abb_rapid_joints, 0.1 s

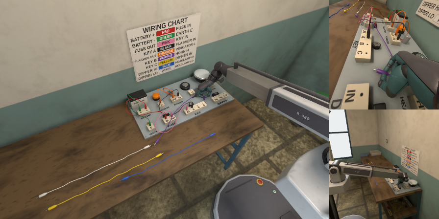R joints 1 74 275 37 -81 -69, 737 109 9, -34 5 -94, 38 92 -9, 0, tips 18 37 104, 19 58 103, 7 33 70, -8 28 65, -17 31 57. Torso joints 704. Base. Camera 90 646 841, 61 -23 -76, -38 -92 -3
MoveAbsJ [0.8,74.4,275.0,37.3,-80.7,-69.4], vmax, fine, tool0;
g_MoveTo 0.0;
Set_thumb [18.3,37.2,103.6];
Set_index [19.2,57.8,102.6];
Set_middle [6.9,32.5,70.4];
Set_ring [-7.6,28.2,64.6];
Set_little [-17.2,30.6,56.9];
Set_torso [703.9];
Set_base [0.0,0.0,0.0];

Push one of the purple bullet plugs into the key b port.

MoveAbsJ [0.7,75.5,268.4,37.1,-80.8,-69.8], vmax, fine, tool0;
Set_thumb [18.9,45.7,98.8];
Set_index [21.2,50.3,98.8];
Set_middle [6.9,32.9,70.2];
Set_ring [-7.7,28.2,63.2];
Set_little [-16.8,30.6,57.1];
Set_base [-0.1,-0.1,0.0];
